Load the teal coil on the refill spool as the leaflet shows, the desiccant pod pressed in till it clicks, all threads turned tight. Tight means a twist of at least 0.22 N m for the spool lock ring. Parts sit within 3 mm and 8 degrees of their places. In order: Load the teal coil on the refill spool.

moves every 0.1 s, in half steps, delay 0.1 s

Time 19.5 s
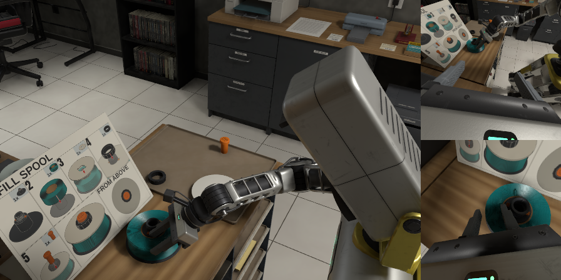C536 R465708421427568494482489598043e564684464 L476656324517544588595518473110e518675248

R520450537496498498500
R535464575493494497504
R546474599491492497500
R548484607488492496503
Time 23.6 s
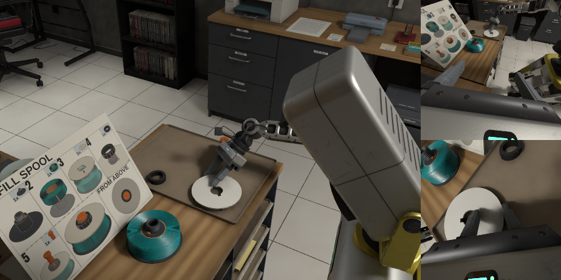C536 R500716494438570464464516592049e597665480 L476656324517544588595518473110e518675248

R475462411500516500500
R471470390500520500500
R470472384498522501500
R470474381498522501500
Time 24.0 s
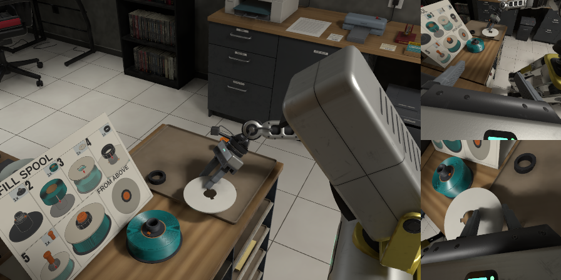C536 R496706478435570472475515596049e602658481 L476656324517544588595518473110e518675248

R470474381497522499500
R468474382497522499500
R468474385499522498500
R468474389500524500500
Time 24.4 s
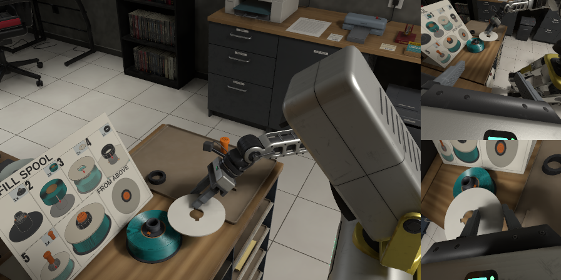C536 R489701451431570483491515598049e596662481 L476655324517544588595518473110e518675248

R471474397499522503500
R478480419498518501500
R486486445500512500500
R492492469500506500500
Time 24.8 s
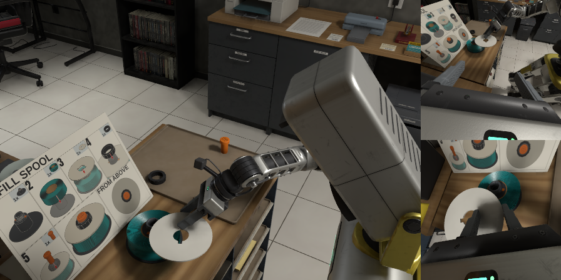C536 R483696430429570494506515599049e578675474 L476656324517544588595518473110e518675248

R497498485
hold
hold
hold
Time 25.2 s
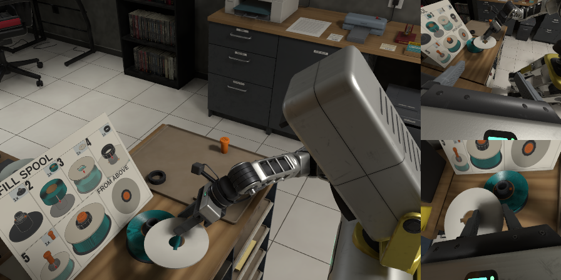C536 R482695425429570496509515598049e574678472 L476656324517544588595518473110e518675248

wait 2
R489500519502510499500
R476502540506520498500
R462502556509526499500
R457502566511530498500
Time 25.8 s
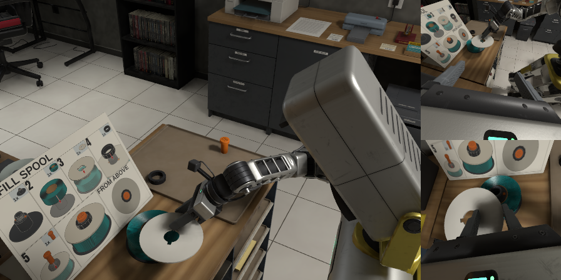C536 R478695431429571505519512597049e572678471 L476656324517544588595518473110e518675248

R456502572512532497500
R460506567512532497500
R472516545515522497500
R484524523516512495500
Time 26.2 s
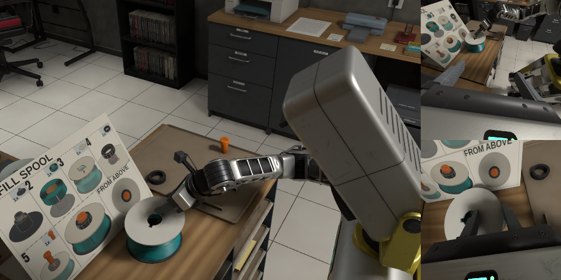C536 R469696446435571527541503591049e564678469 L476656324517544588595518473110e518675248

R494520509511506495500
R499514503
R503510501
R501506502
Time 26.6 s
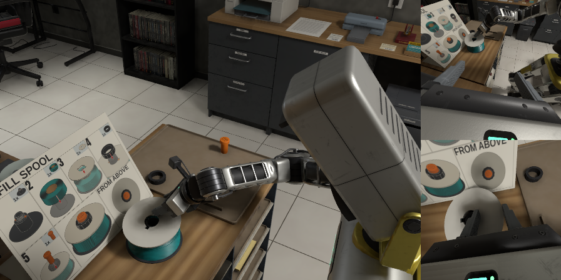C536 R468700448438571534544496590049e561679466 L476656324517544588595518473110e518675248

R502502503
R503502505
R502502503
R499504503503500501500
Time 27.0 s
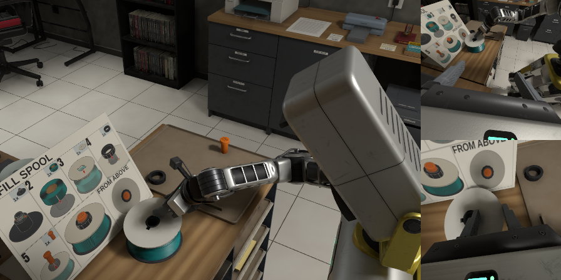C536 R468701448438571534544496590049e562679467 L476656323517544588595518473110e518675248

R500506500504500499500
hold
R499502498
hold
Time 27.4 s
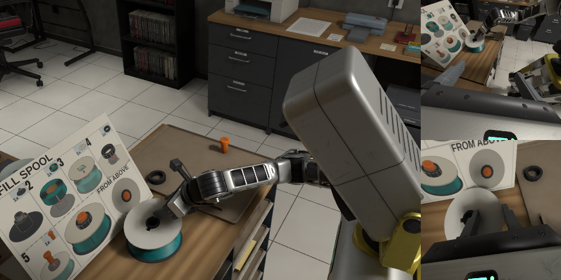C536 R468702448438570535544494590049e562679467 L476655324517544588595518473110e518675248

hold
R500500500500500500510
R500500500500500500508
hold
hold
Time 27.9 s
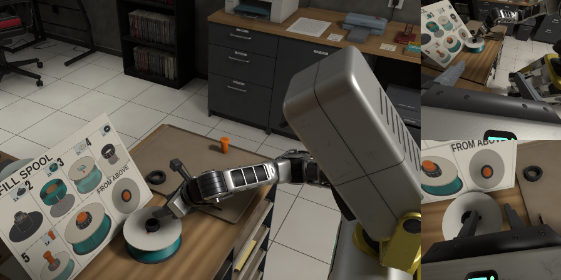C536 R468702448438570535544494590057e562679466 L476656324517544588595518473110e518675248

hold
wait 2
R499474503
R499454513499498498504
R491466544499488498500
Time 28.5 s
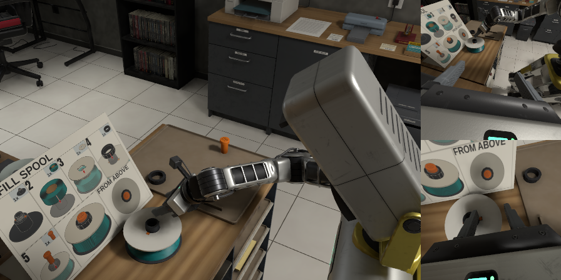C536 R468698449438570535544494590057e561679467 L476656324517544588595518473110e518675248

R482494579497480499505
R476516602497474502500e547470536
R475526607497472502504
R473528608496472501500
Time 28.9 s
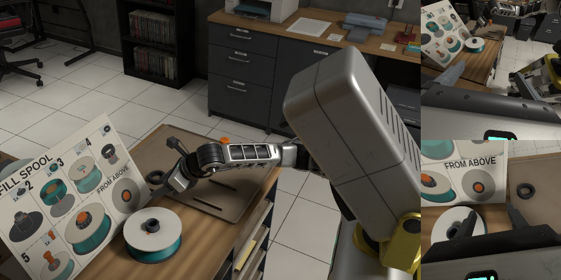C536 R464698466433571523529496596070e567673473 L476656324517544588595518473110e518675248

R473528608496470501504
R475528605497472502500
R479526595498476504500
R482520574498480501500
